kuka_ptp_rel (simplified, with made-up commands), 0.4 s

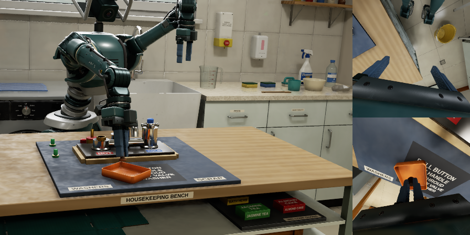R joints -57 120 17 42 127 -56 -22, 477 -732 73, 23 -28 -93, 21 95 -23, 11. L joints 126 10 -95 80 -56 97 -110, 417 -9 277, 0 0 -100, 0 100 0, 110. Torso joints 341. Base. Camera 1015 -1974 458, -29 93 -20, 95 31 6

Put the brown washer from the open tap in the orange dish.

R: PTP_REL {A1 -1.11, A2 -0.86, A3 -0.05, A4 1.15, A5 -0.24, A6 1.02, A7 0.24}
R: GRIP(0.0)
